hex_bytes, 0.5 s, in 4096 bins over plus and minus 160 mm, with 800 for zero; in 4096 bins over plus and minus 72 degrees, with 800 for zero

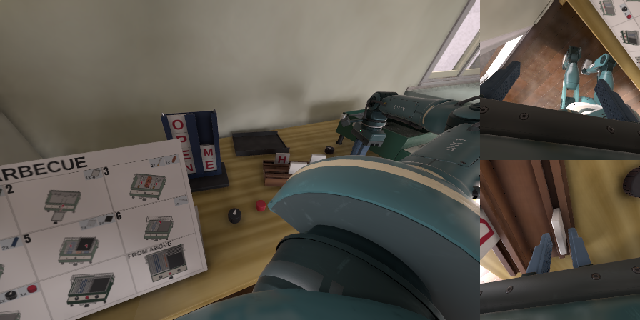R 464 363 531, 1 100 -2, 6 2 100, 25. L -399 83 -128, -1 100 0, 64 1 77, 110. Base. Head -50 36. Camera 1193, 0 59 81, 100 0 0

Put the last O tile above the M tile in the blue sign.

80A801863800800800FED800800800800800800000800800800800800
